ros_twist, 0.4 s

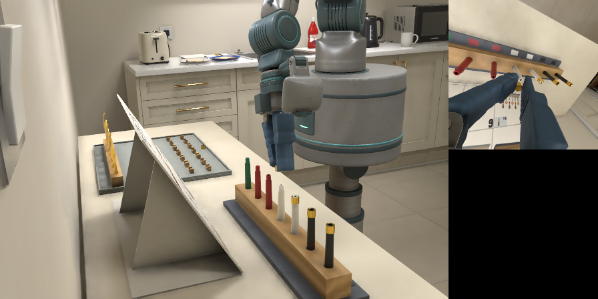R 449 492 160, 8 33 -94, -1 94 33, 11. Base. Camera 785 1216 444, -28 -91 -30, -95 30 -4

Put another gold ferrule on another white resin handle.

twist: {linear: {x: 0.003, y: 0.035, z: -0.046}, angular: {x: 0.02, y: -0.02, z: 0.00}}
gripper: {position: 0.000}
cmd_vel: {linear: {x: 0.000, y: 0.000}, angular: {z: 0.000}}
